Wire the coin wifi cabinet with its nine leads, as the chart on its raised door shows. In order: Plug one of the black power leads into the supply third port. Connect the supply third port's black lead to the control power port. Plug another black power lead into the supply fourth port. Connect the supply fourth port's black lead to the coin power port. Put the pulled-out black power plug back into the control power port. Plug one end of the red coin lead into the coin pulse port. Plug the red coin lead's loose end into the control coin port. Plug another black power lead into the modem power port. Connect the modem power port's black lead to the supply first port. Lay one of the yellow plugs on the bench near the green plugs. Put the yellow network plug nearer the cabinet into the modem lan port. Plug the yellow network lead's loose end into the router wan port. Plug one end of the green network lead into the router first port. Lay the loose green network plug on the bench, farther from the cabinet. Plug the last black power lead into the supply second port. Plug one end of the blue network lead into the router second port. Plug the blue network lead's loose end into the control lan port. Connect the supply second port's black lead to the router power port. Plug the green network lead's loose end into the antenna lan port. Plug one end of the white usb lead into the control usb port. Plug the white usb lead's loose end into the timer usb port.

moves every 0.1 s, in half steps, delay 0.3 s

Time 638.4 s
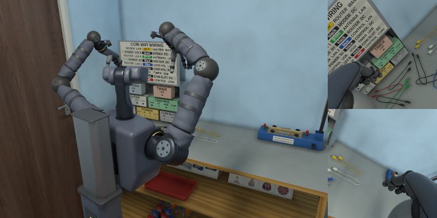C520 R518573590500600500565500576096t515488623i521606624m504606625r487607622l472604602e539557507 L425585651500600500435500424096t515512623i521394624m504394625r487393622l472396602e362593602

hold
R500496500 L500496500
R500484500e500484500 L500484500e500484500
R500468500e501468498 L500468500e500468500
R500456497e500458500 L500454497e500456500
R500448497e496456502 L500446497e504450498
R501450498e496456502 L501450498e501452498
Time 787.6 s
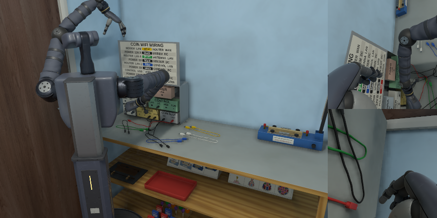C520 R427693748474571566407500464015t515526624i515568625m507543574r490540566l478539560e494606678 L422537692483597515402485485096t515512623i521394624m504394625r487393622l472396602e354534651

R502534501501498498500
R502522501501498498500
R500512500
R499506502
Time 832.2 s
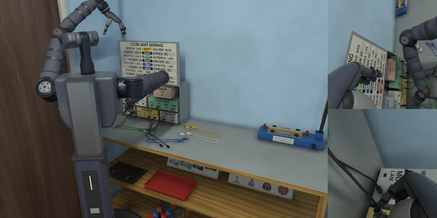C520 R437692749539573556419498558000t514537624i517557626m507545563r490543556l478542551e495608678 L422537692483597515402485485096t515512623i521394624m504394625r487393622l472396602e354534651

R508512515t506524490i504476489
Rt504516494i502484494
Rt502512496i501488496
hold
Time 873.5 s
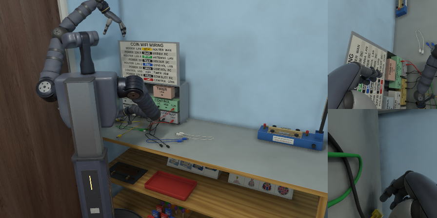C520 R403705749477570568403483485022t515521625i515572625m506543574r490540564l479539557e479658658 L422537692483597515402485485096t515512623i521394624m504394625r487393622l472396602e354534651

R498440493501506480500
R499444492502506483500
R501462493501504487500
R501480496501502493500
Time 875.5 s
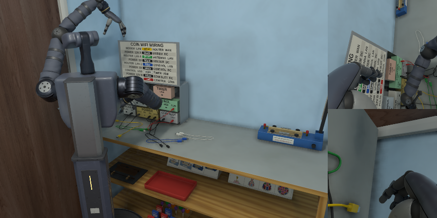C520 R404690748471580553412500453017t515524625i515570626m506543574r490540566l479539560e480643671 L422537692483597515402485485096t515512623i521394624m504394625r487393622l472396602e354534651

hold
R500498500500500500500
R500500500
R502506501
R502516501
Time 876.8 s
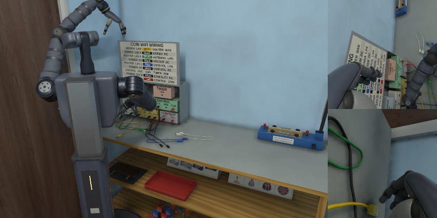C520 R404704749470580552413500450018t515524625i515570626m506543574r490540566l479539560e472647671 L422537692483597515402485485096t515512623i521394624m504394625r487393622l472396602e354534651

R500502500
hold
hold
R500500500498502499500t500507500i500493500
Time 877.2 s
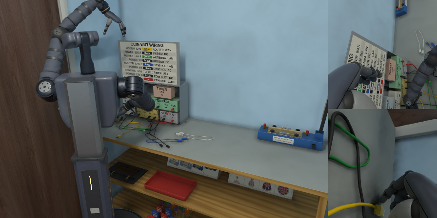C520 R404706749470580552413500450018t515524625i515570626m506543574r490540566l479539560e470647671 L422537692483597515402485485096t515512623i521394624m504394625r487393622l472396602e354534651

R500500500497502497500
R500500500t500506500i501493500
Rt500505500i501492500
Rt500505500i501493500
Rt500501499i500496499
Rt501511496i502488495m500500499r500500499l500500499
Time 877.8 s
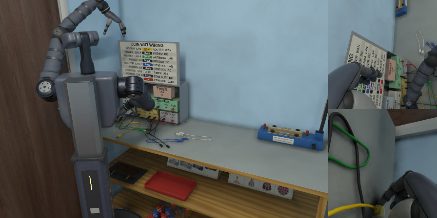C520 R404706749472581551413500451007t515530625i516563626m506543574r490540566l479539560e470647671 L422537692483597515402485485096t515512623i521394624m504394625r487393622l472396602e354534651

R500500500t502522492i504478491m500500497r500500497l501500497
R498492499t502525490i504476489
R501482498500502500500t502520493i503481492m500500497r500500497l501501497
R500464500500506500500t501515495i500484493m500500497r500500497l501500497
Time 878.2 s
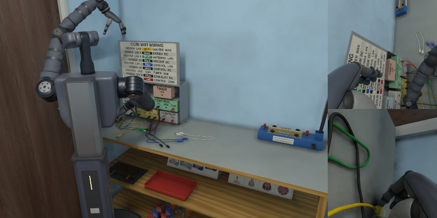C520 R404706749472581551413500451004t515532624i516559626m506543574r490540566l478539559e470647671 L422537692483597515402485485096t515512623i521394624m504394625r487393622l472396602e354534651

R499452502502512501500t502511497i498487495m500500497r500500497l501500498e535488499
R499454502503524500500m500500497r500500497l500500498
R500462503506534500500m500500497r500500497l500500498
R499466507507538501500m500500497l500500498
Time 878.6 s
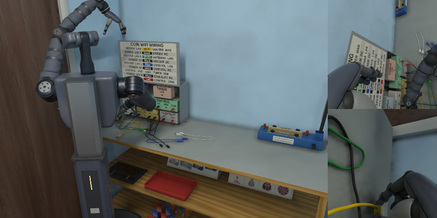C520 R403700749473581552411500454003t515533624i517559626m506543570r490540562l479539555e475646671 L422537692483597515402485485096t515512623i521394624m504394625r487393622l472396602e354534651

R501470514507538501500
R502480523507538501500m500500497r499501498l500501498
R502490531507540501500
R505502534507540501500t501514496i502486495m500501498
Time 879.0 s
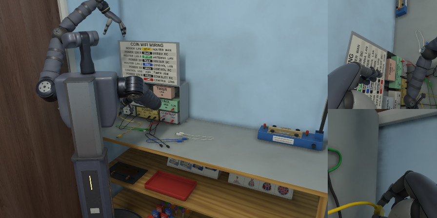C520 R404692751487579560403502477004t516533624i516559625m506543566r491540559l479539553e482644669 L423537692483597515402485485096t515512623i521394624m504394625r487393622l472396602e354533651

R506510532507538501500t502516495i503483494r500502499l500501499
R508514531506540500500t502519493i504480492m500501499
R509518529506540500500t502521492i504477491
R512520529506540500500t502524491i504475489r500501499l500501500
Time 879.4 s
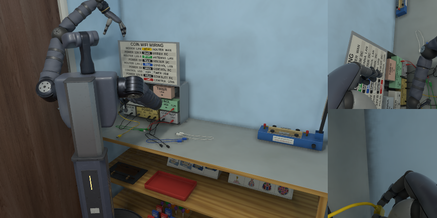C520 R406691758505575565400502506004t516533624i516559625m506544563r490541557l479540551e480646669 L422537692483597515402485485096t515512623i521394624m504394625r487393622l472396602e354533651

R512522529506538500500t503526489i502472486
R512522529506534500500
R513522527506528500500i505473487
R511518520504518498500
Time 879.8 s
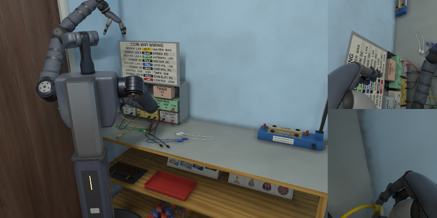C520 R408694764523573564406501534003t515534624i517559626m506545563r490542556l478542551e471652667 L422537692483597515402485485096t515512623i521394624m504394625r487393622l472396602e354533651

R508512512
R505506504t503523491i505476489
Rt502514495i503484494
Rt501511497i502487496
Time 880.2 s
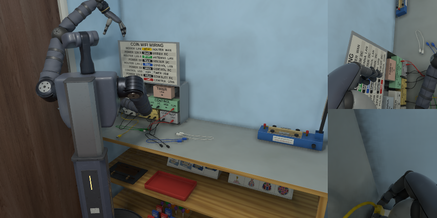C520 R411698769534571562413500549003t516534624i516559625m506545563r490543556l478542551e464653666 L422537692483597515402485485096t515512623i521394624m504394625r487393622l472396602e354533651

hold
R502500501
R505500510t500512496i502487495
R508500518
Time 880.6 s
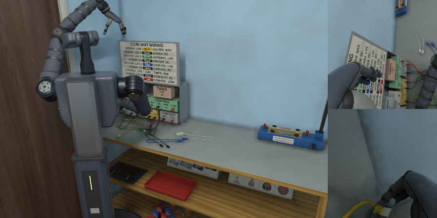C520 R411699770535571562413500549004t517533624i516559626m506545563r490543556l478542551e464654666 L423537692483597515402485485096t515512623i521394624m504394625r487393622l472396602e354533651

R505500512
R502502507498500499500
R499500507t500516495i503485495
R498498509t500519494i503483494
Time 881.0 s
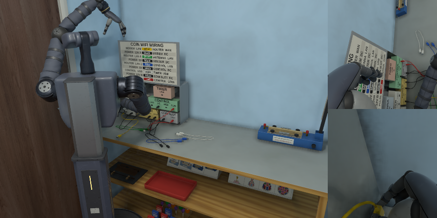C520 R412699772534571562413500549004t517532624i516558625m506545563r490543556l478542551e463652668 L422537692483597515402485485096t515512623i521394624m504394625r487393622l472396602e354533651

R503500505t499521492i503480492
R509504502t499524491i504478490
R513502501t499526490i505475488
R513498501t499526489i505473487
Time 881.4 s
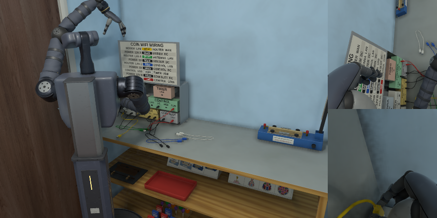C520 R412699772535571561413500549004t518533624i516558626m506545563r490543556l478542551e462651668 L422537692483597515402485485096t515512623i521394624m504394625r487393622l472396602e354533651

R509496505t500527489
R506498508
R504498511
R506502511
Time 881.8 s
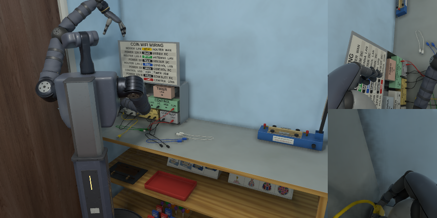C520 R413699772534571562413500549003t516533624i517558625m506545563r490543556l478542551e464652668 L422537692483597515402486485096t515512623i521394624m504394625r487393622l472396602e354533651

hold
hold
hold
R502500504
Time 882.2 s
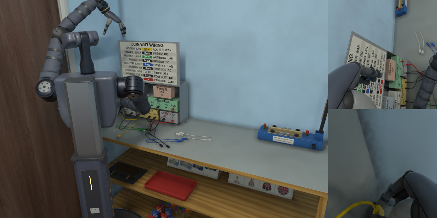C520 R413699772535571561413500549003t517533624i517558625m506545563r490543556l478542551e463652668 L422537691483597515402486485096t515512623i521394624m504394625r487393622l472396602e354533651

R497500497
R494500495
R494500492t502524490i503477489
R494500489t502516494i501485494
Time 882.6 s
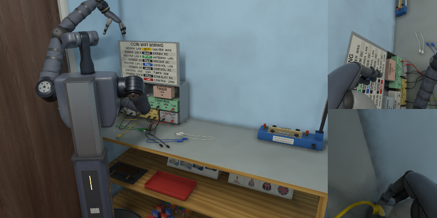C520 R413699772535571561413500549003t516533624i517558625m506545563r490543556l478542551e463652668 L422537691483597515402485485096t515512623i521394624m504394625r487393622l472396602e354533651

R495500490t503512496i501489496
hold
Ri502488496
R500500500t501512497
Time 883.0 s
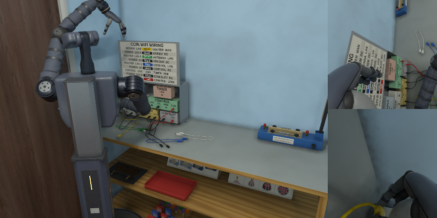C520 R411699770535571561413500549004t515533624i516558625m506545563r490543556l478542551e463653667 L422537692483597515402485485096t515512623i521394624m504394625r487393622l472396602e354533651

hold
R502498501
R505500507
R509500514500500503500
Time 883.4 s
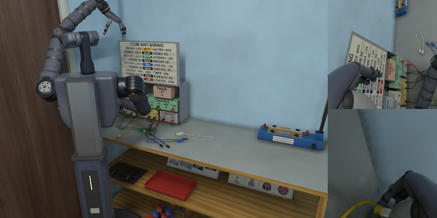C520 R411699770535571561413500549004t516533624i516559625m506545563r490543556l478542551e463653667 L422537692483597515402485485096t515512623i521394624m504394625r487393622l472396602e354533651

R509500511
R507498504
R508498499t500514496i502486495
R511500499t501517494i503483493
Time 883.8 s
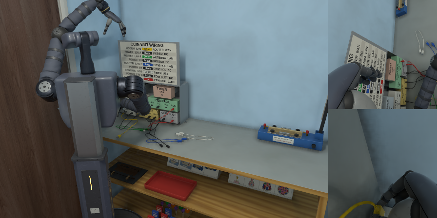C520 R412699772534571561413500549004t516533624i516559625m506545563r490543556l478542551e463652668 L422537692483597515402485485096t515512623i521394624m504394625r487393622l472396602e354533651

R505502504t501519493i503480492
R496502507t502522492i504478491
R489500509t501519493i503481492
R489496509t501522492i504478491
